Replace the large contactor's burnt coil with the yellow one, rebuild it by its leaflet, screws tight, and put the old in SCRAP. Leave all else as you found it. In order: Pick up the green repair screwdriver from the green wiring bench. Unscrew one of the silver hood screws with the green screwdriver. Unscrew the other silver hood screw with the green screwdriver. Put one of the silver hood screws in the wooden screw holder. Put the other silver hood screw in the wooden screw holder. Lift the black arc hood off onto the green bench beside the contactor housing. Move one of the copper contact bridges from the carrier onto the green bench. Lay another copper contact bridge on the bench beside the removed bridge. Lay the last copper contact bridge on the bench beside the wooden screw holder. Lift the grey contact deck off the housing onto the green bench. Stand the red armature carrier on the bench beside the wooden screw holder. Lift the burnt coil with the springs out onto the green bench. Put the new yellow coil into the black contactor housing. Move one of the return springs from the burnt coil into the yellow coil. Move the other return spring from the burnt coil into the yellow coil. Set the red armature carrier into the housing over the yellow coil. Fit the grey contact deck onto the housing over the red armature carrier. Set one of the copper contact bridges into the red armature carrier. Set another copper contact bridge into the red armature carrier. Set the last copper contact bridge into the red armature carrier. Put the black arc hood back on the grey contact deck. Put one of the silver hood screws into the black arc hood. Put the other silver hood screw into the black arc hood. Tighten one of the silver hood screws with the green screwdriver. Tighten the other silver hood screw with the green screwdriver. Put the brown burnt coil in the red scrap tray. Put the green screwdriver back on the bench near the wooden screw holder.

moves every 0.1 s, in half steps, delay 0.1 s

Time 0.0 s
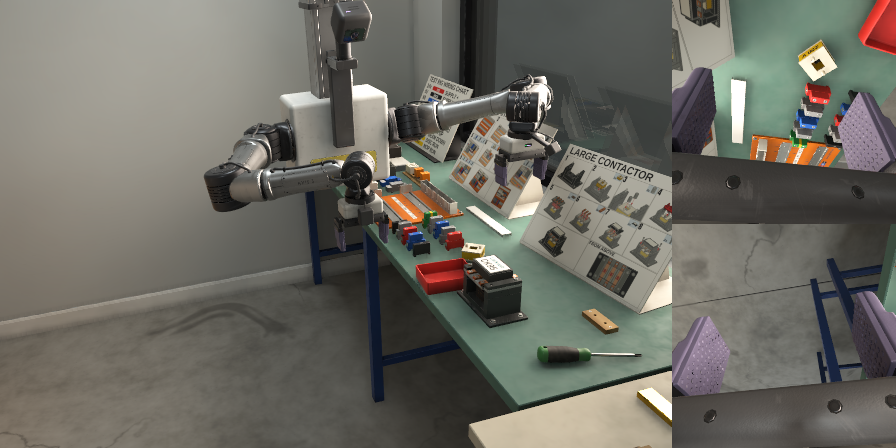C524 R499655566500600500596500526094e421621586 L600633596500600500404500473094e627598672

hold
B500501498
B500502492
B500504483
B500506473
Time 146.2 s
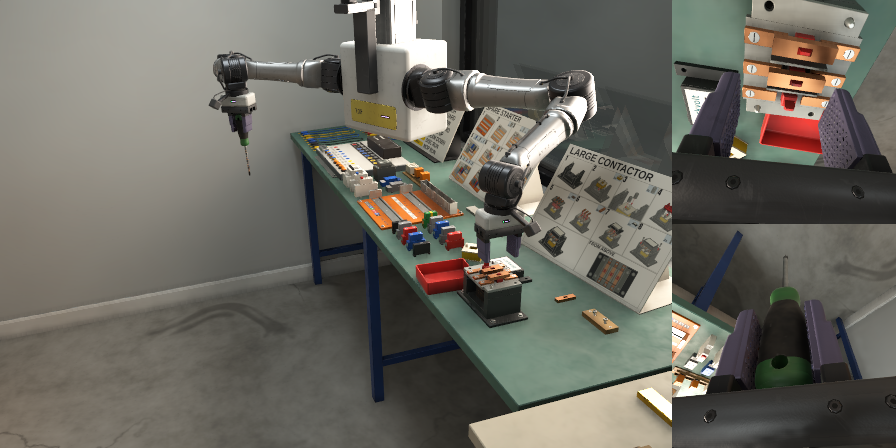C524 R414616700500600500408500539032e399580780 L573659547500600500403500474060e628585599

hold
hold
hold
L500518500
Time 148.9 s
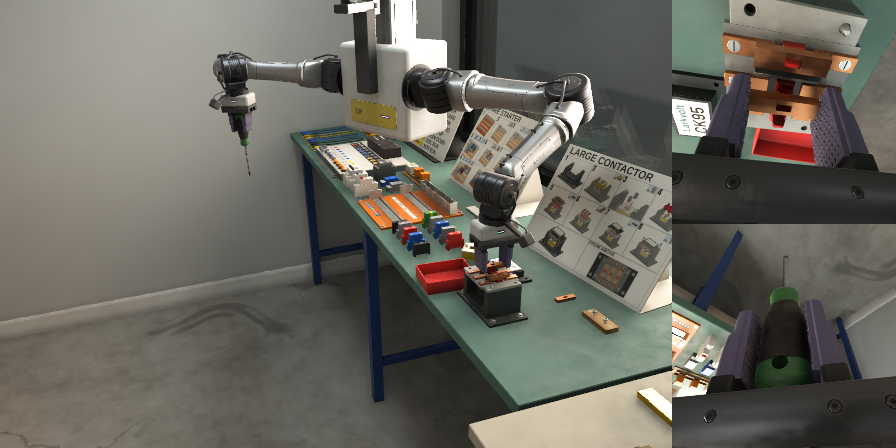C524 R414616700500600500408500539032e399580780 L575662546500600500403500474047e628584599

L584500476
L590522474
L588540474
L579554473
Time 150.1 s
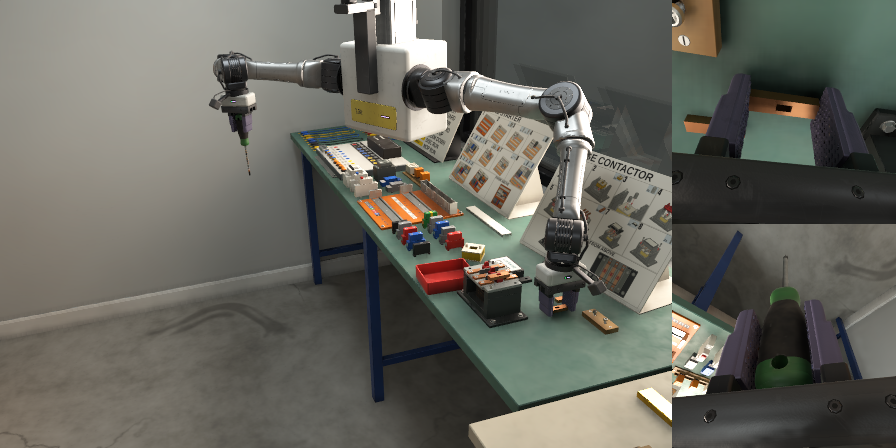C524 R414616700500600500408500539032e399580780 L606691535500600500403500474047e623590594

L500500500
hold
L500500500500500500510
hold
L500500500
hold
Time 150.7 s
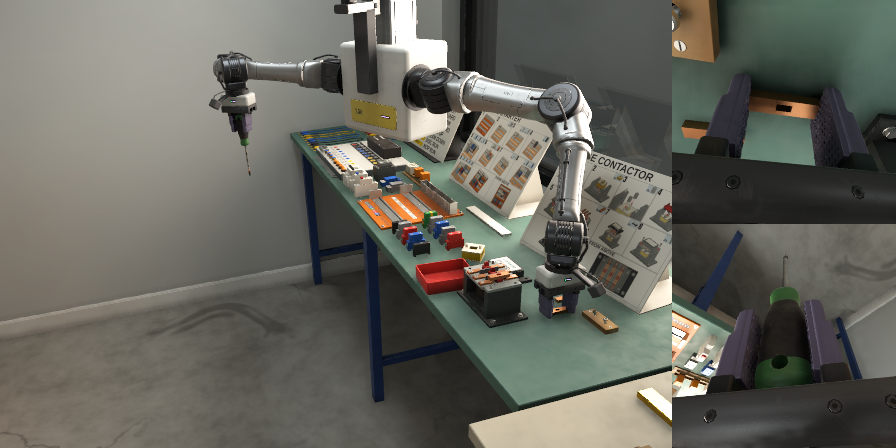C524 R414616700500600500408500539032e399580780 L606691535500600500403500474053e623590594

hold
hold
L500496500
L500478500
L497454501500500500503
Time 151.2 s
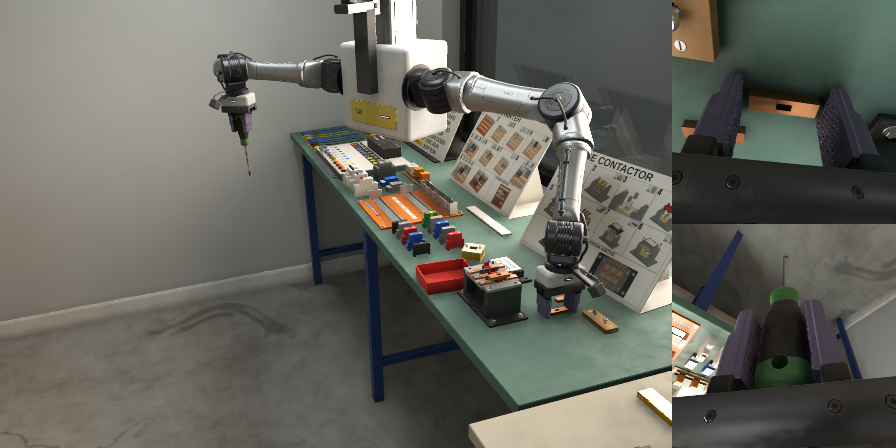C524 R414616700500600500408500539032e399580780 L606689535500600500403500474057e624589595

L488428501
L476414503e533480533
L457412505e525486526
L440418507e516492517
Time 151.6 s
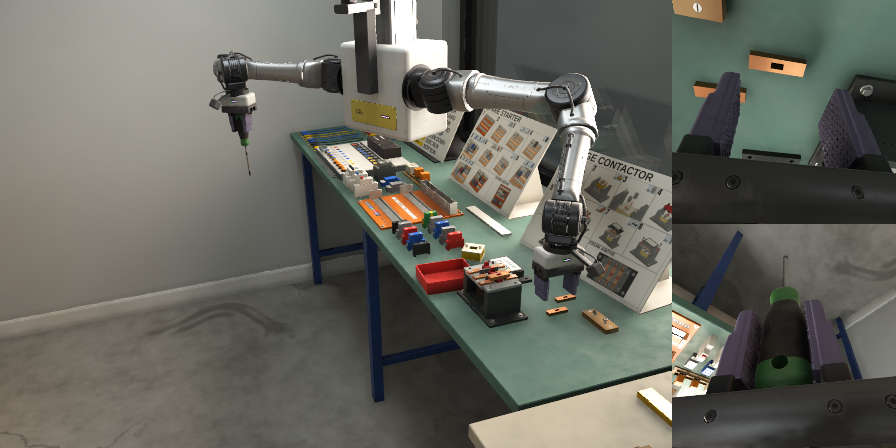C524 R414616700500600500408500539032e399580780 L603674536500600500403500474060e630585601

L424428508
L414442510
L410462509
L414478510
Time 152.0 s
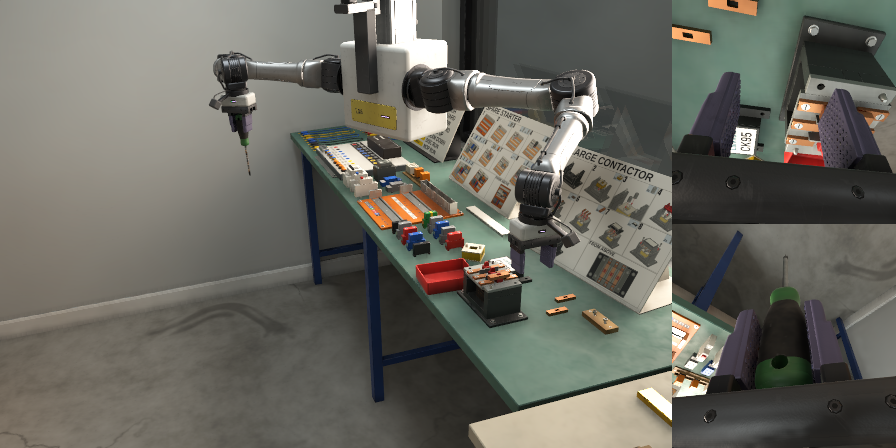C524 R414616700500600500408500539032e399580780 L584659538500600500403500474060e630585600

L433498508
L459512506
L480512503
hold
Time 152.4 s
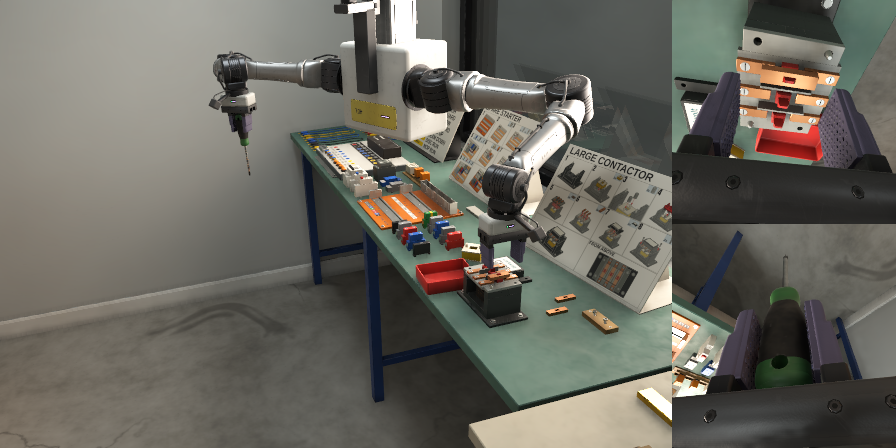C524 R414616700500600500408500539032e399580780 L574660540500600500403500474060e626586597

hold
hold
L500516500
L500534500
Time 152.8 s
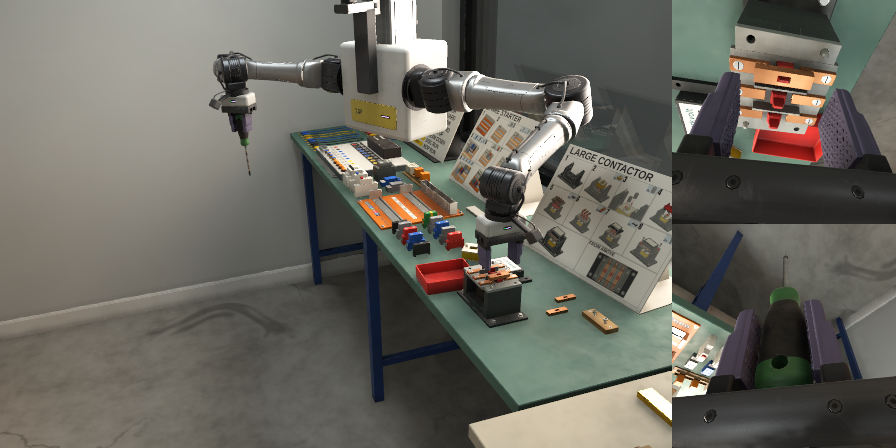C524 R414616700500600500408500539032e399580780 L574661540500600500403500474060e626586596

L500540500
L500532500
L500518500
hold
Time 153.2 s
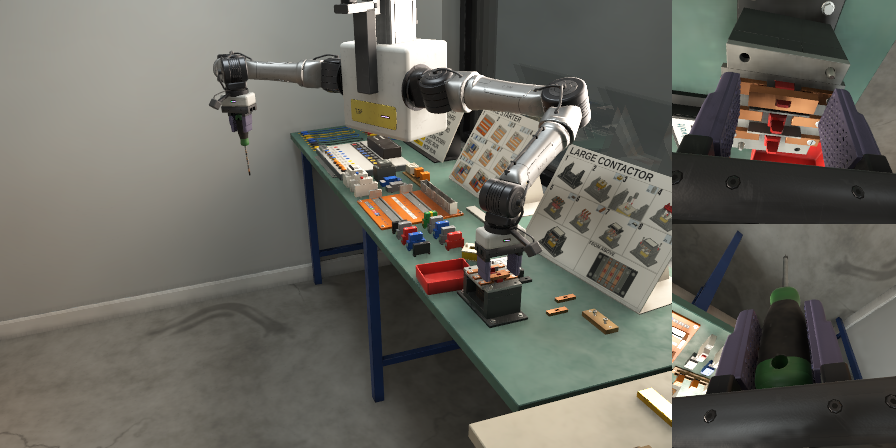C524 R414616700500600500408500539032e399580780 L574668540500600500403500474060e624587595

hold
L500500500500500500460
L500500500500500500460
L500500500500500500460
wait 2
L500500500500500500460
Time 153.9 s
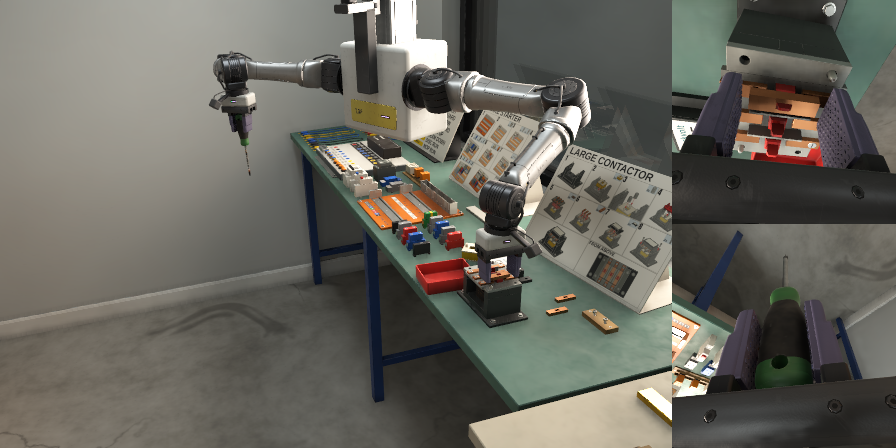C524 R414616700500600500408500539032e399580780 L574668540500600500403500474049e624587595

L500500500500500500490
L500500500500500500490
L500500500500500500490
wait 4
L500480500
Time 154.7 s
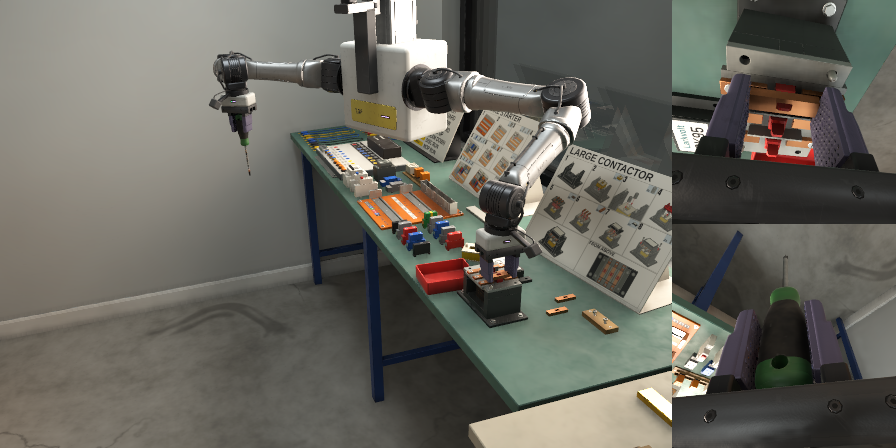C524 R414616700500600500408500539032e399580780 L574668540500600500403500474047e624587595

L506464501
L534466500
L561482500
L581508504
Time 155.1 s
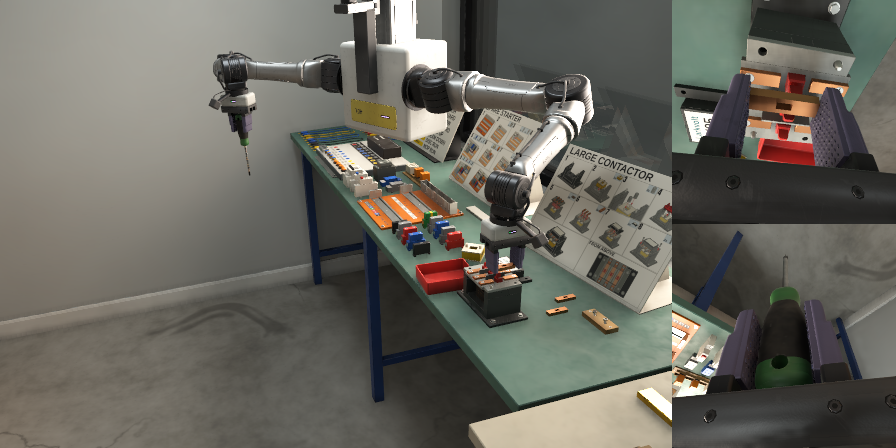C524 R414616700500600500408500539032e399580780 L580662540500600500403500474047e628585599

L590528504e527494530
L593538503
L589542503
L587546502
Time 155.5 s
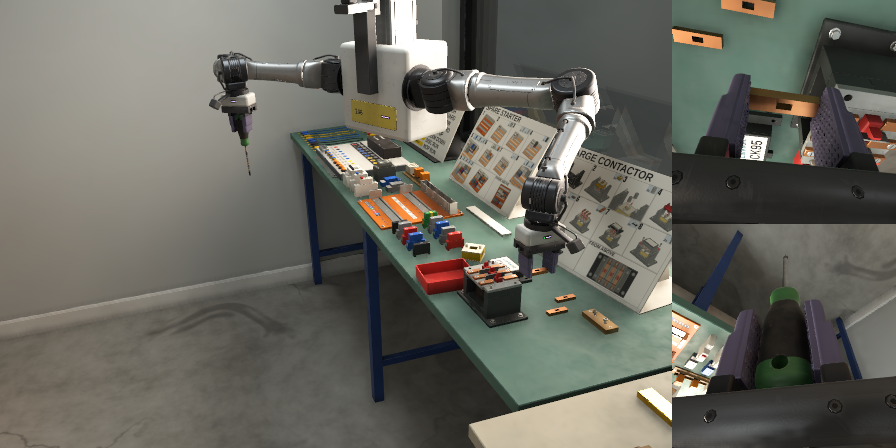C524 R414616700500600500408500539032e399580780 L600669540500600500403500474047e633584604

L587548502
L584552503
L580556503
L567554501
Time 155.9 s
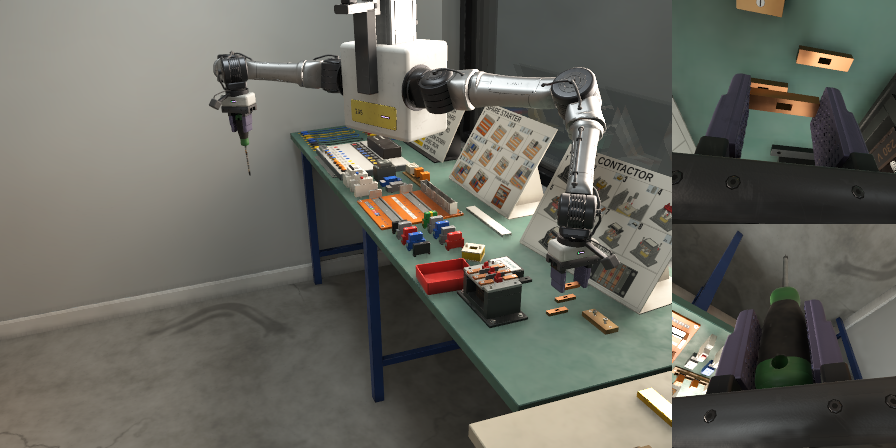C524 R414616700500600500408500539032e399580780 L618681541500600500403500474047e633585604

L554550501
L529542501
L511532501
L503516499
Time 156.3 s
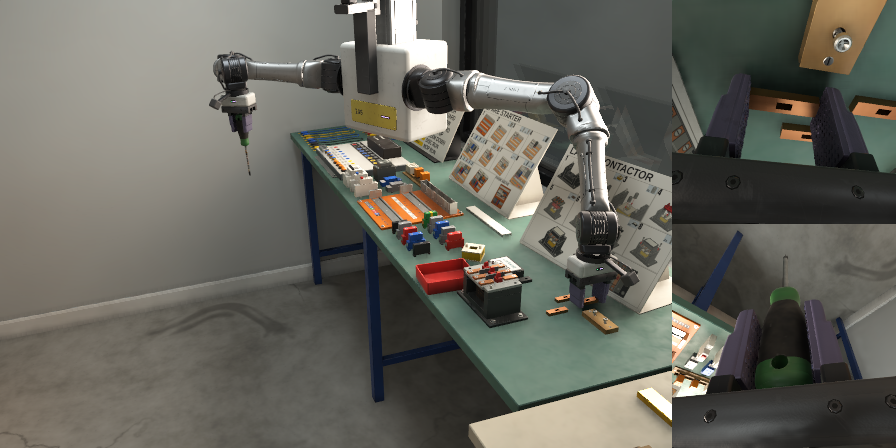C524 R414616700500600500408500539032e399580780 L625690541500600500403500474047e630588600

hold
L500500500
hold
hold
hold
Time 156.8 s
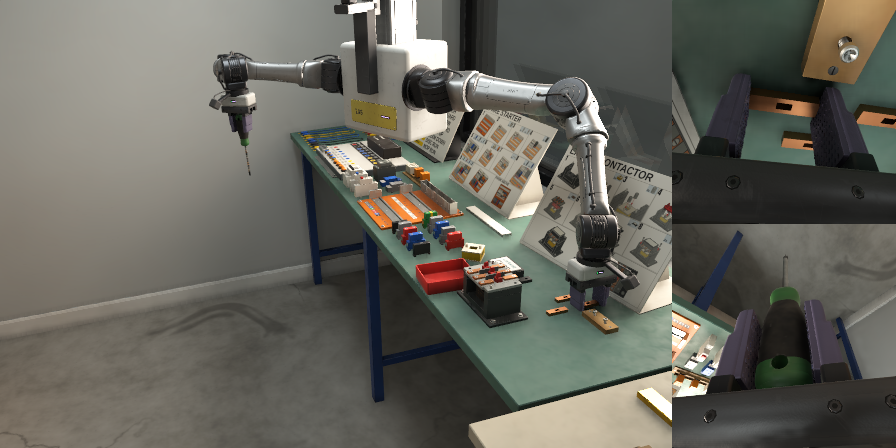C524 R414616700500600500408500539032e399580780 L625691540500600500403500474047e629588600

L500500500500500500510
hold
hold
hold
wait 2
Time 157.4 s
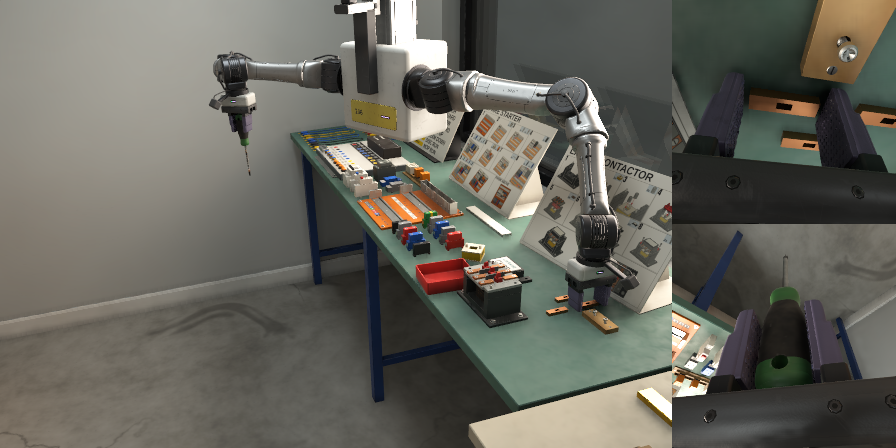C524 R414616700500600500408500539032e399580780 L625691540500600500403500474057e629588600

L497488501
L496466500
L483444502500500500503e526486527
L457430505
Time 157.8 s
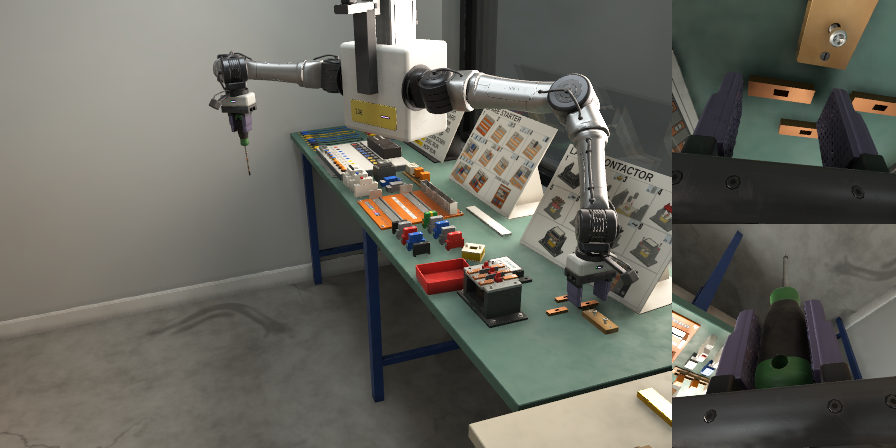C524 R414616700500600500408500539032e399580780 L623682541500600500403500474060e633586604

L431430507
L418436507
L409444507
L403452508
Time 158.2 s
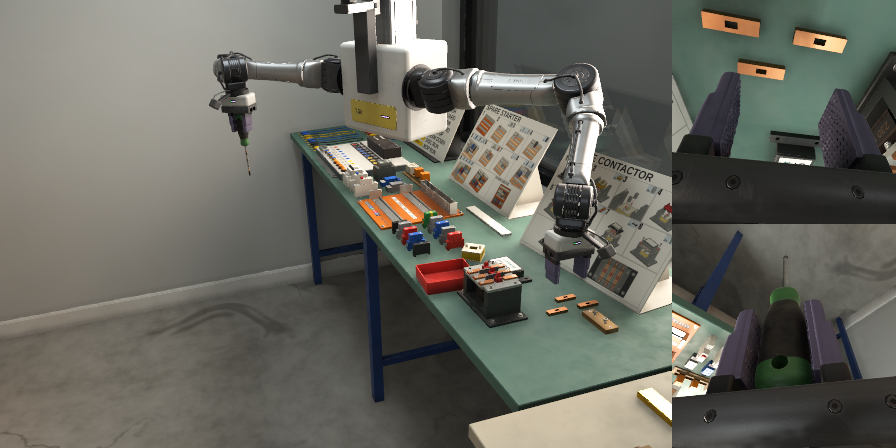C524 R414616700500600500408500539032e399580780 L605668543500600499403500474060e635582607

L398458510
L396462509
L399468508
L403476508
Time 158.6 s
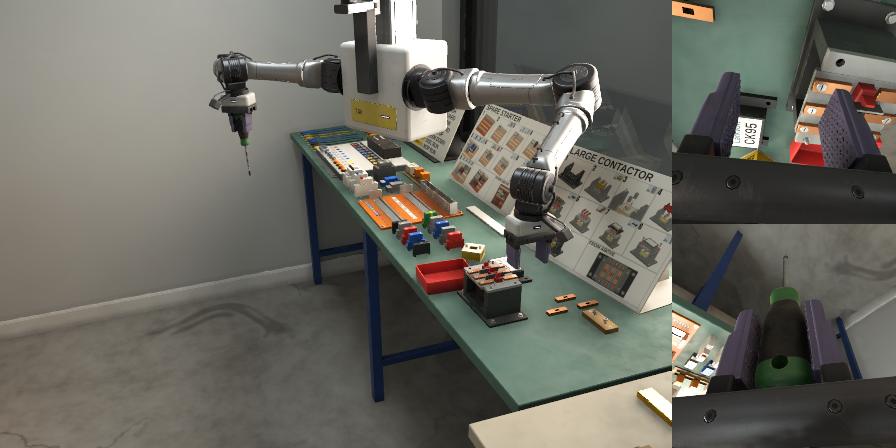C524 R414616700500600500408500539032e399580780 L583661545500600499403500474060e632582603

L417490509
L441504505
L467510503
hold
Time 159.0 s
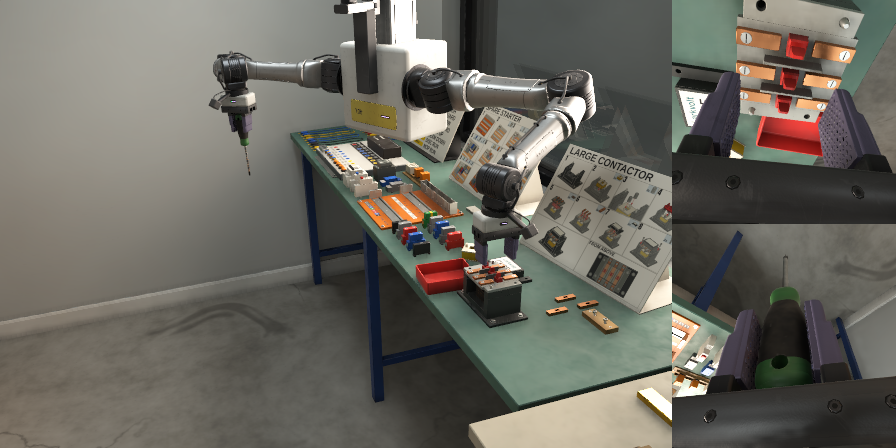C524 R414616700500600500408500539032e399580780 L572661547500600500403500474060e628584598

hold
hold
L499518502
L499536502
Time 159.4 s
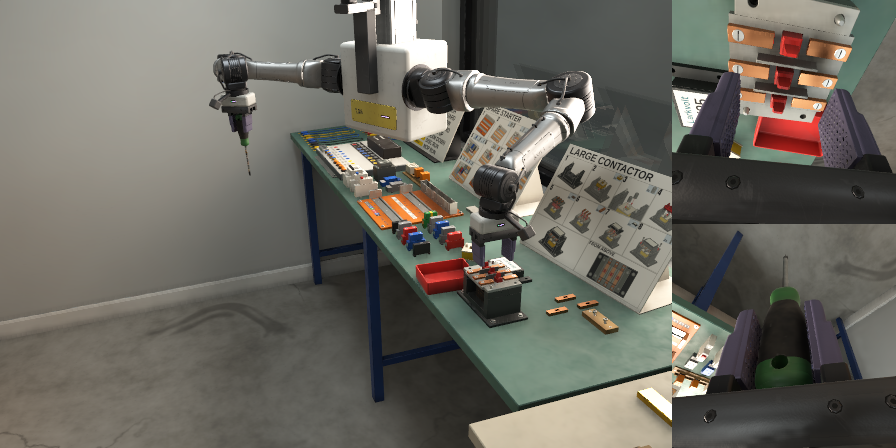C524 R414616700500600500408500539032e399580780 L572662547500600500403500474060e627584598

L499542502
L500534500
L500520500
hold
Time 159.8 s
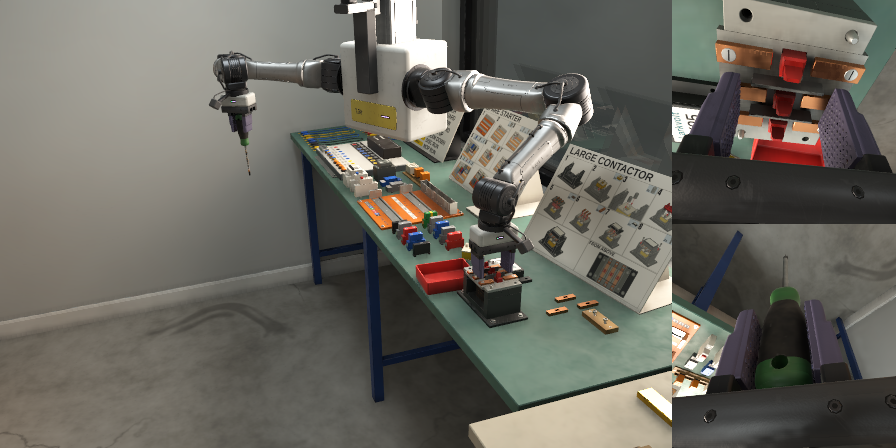C524 R414616700500600500408500539032e399580780 L572670547500600500403500474060e625586596

hold
L500500500500500500460
L500500500500500500460
L500500500500500500460
L500500500500500500460
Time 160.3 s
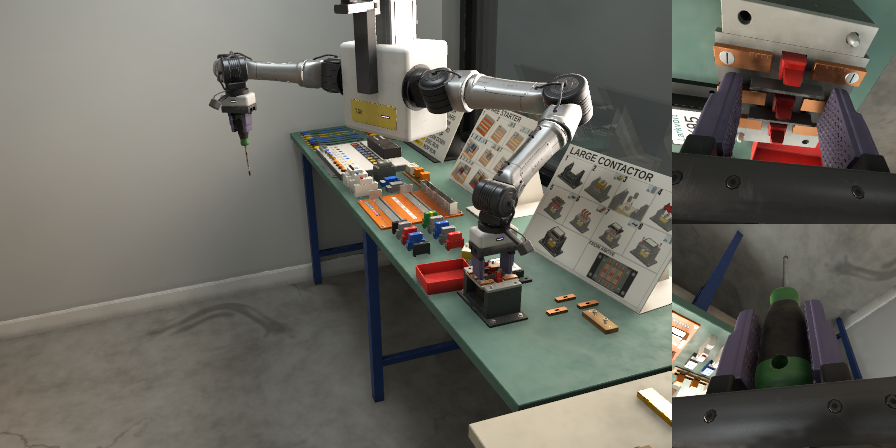C524 R414616700500600500408500539032e399580780 L572670547500600500403500474048e625586596

L500500500500500500460
L500500500500500500490
L500500500500500500490
L500500500500500500490
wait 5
L500478500
L501456498e512498511
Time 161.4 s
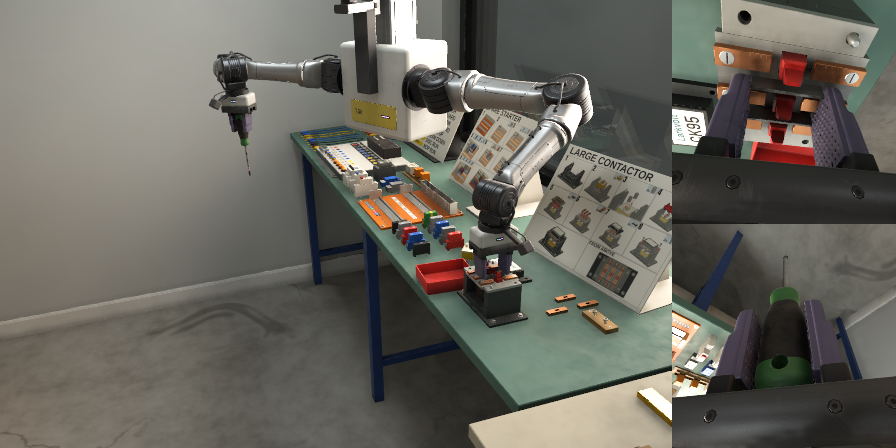C524 R414616700500600500408500539032e399580780 L572669547500600500403500474048e626585597

L501438494e515500515
L504434484
L515450454
L524478423
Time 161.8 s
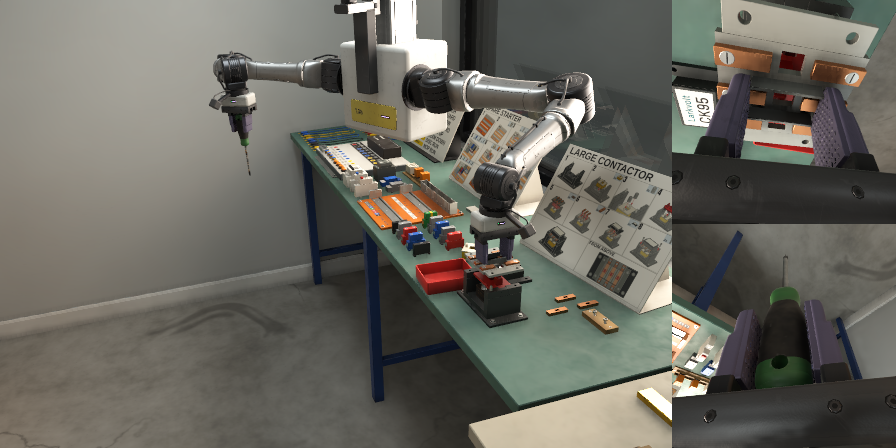C524 R414616700500600500408500539032e399580780 L573656542500600500403500474048e628585598

L528510406
L530538407
L529558414
L527568417
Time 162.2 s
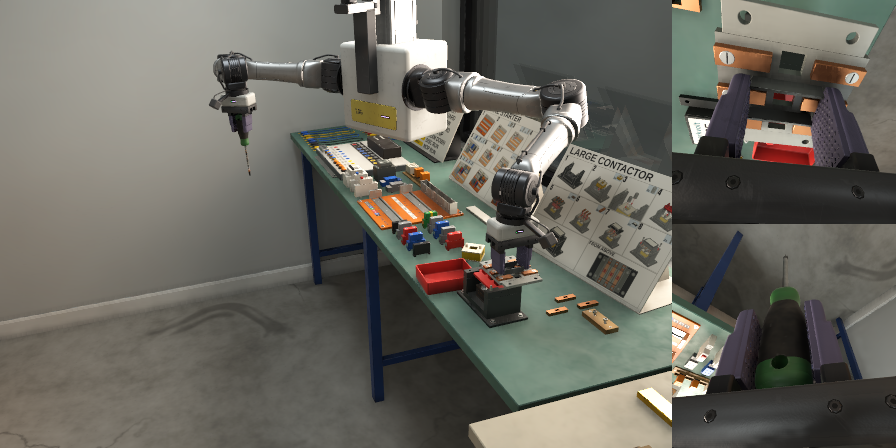C524 R414616700500600500408500539032e399580780 L578661525500600501403500474048e617590590

L527574422
L523578429
L520580445
L514578460
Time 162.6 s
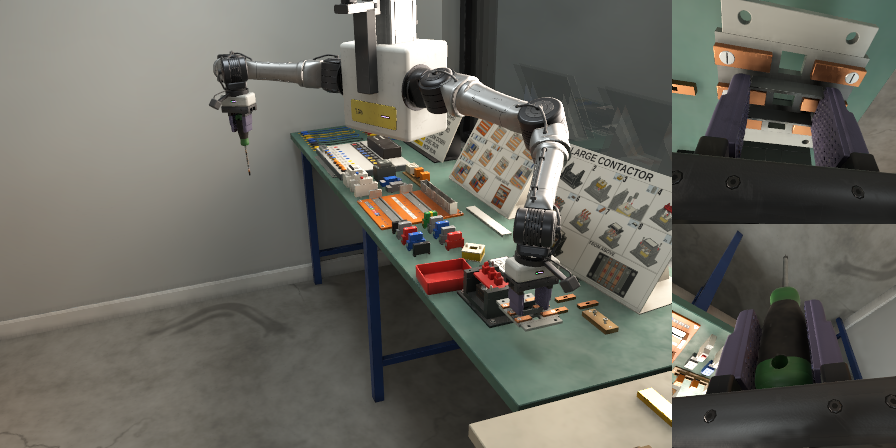C524 R414616700500600500408500539032e399580780 L583676509499600500403500474048e601600581

L509562478
L503544490
L502522496
hold
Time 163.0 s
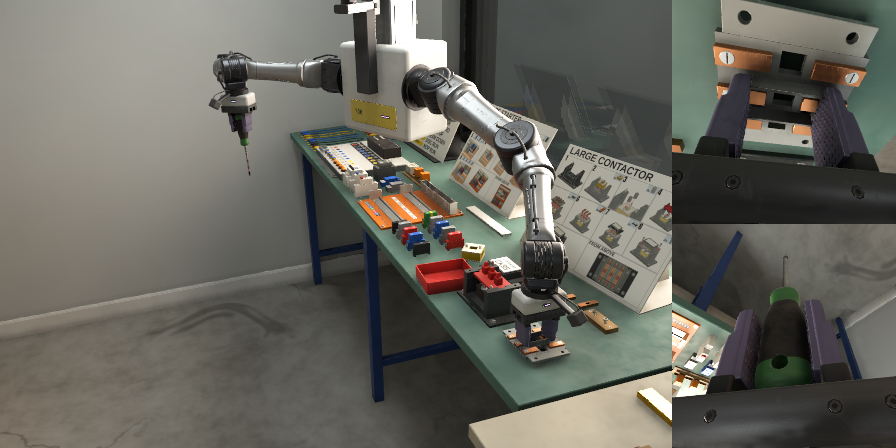C524 R414616700500600500408500539032e399580780 L585688505500600500403500474048e592608579

hold
L500500500
L500502500500500500510
L500500500
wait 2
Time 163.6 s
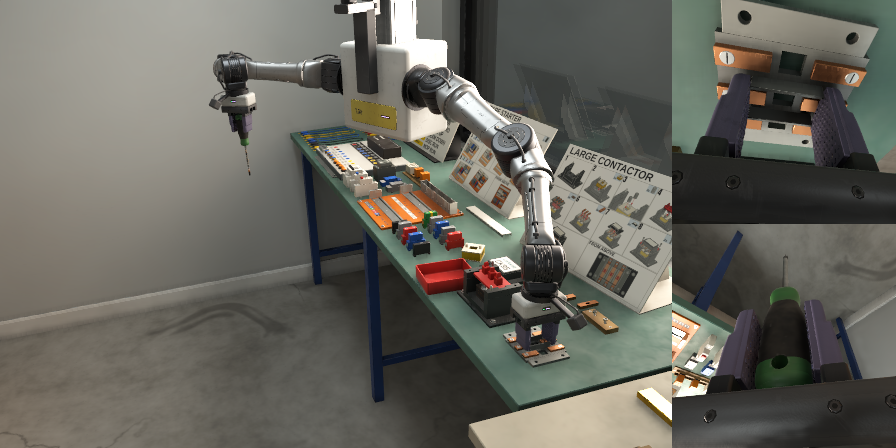C524 R414616700500600500408500539032e399580780 L585689505500600500403500474053e592608579

hold
hold
L500496500
L499478502
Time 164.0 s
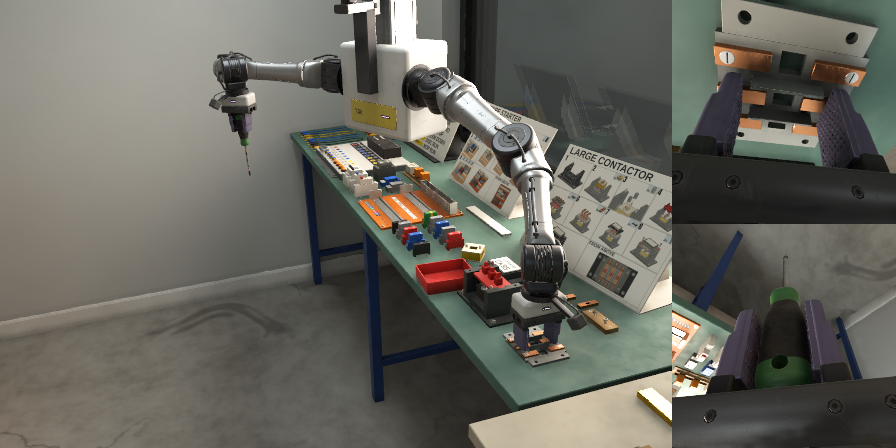C524 R414616700500600500408500539032e399580780 L585688505500600500403500474058e592608579

L498454508500500500508
L492438529
L483434554
L477438576
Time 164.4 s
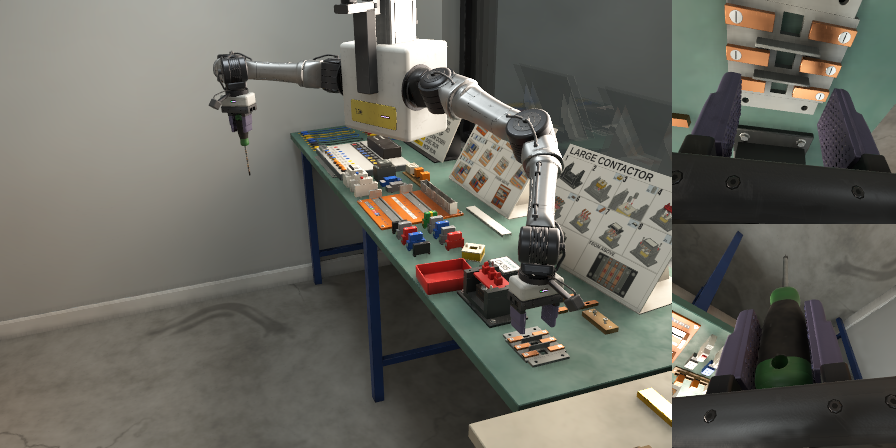C524 R414616700500600500408500539032e399580780 L582675513500600499403500474066e605598583

L470444588
L467450593
L468456596
L469466594e550476542
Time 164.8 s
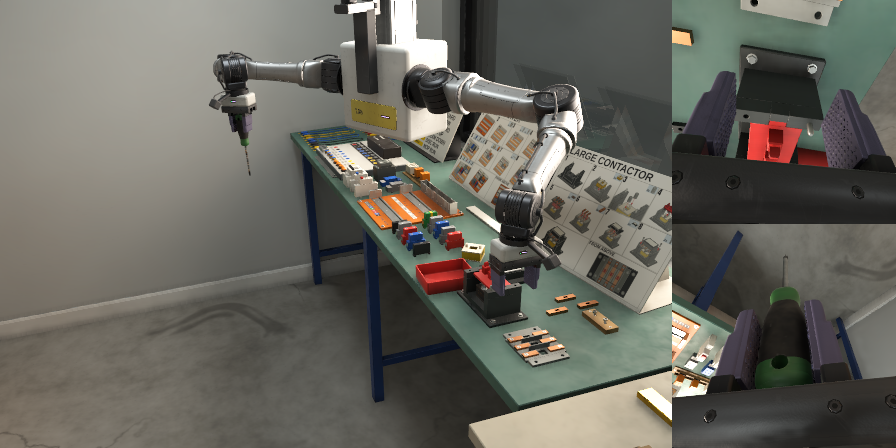C524 R414616700500600500408500539032e399580780 L576664533500600499403500474066e621588592

L471476591e542486535
L477492571
L482508547
L491512522
